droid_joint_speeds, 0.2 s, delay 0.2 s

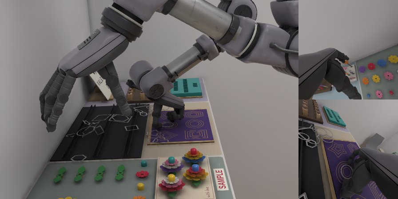R joints -24 -2 84 -20 -93 159, 114 -341 -1, 3 -5 -100, -89 -45 -1, 29, tips 16 16 109, 24 76 110, 5 44 74, -11 40 66, -27 37 59. L joints -10 4 132 3 -85 3, 394 281 283, 0 0 -100, -100 0 0, 96, tips 15 12 123, 26 -105 124, 5 -106 125, -16 -106 122, -40 -102 103. Torso joints 742. Base. Camera 429 930 500, -19 -94 -30, -97 22 -7

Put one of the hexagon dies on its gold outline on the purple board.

[-0.22, -0.17, 0.19, -0.60, 0.31, -0.69, 0.70, -0.001, 0.007, -0.001, 0.001, -0.009, -0.006, 0.000, 0.000, 0.000, 0.000, 0.000, 0.000, 0.000, 0.000, 0.000, 0.00, -0.01, 0.00, 0.00, 0.00, 0.00, 0.00, 0.000, 0.000, 0.000, 0.000, 0.000, 0.000, 0.000, 0.000, 0.000, 0.000, 0.000, 0.000, 0.000, 0.000, 0.000, 0.000, 0.000, 0.000, 0.00]
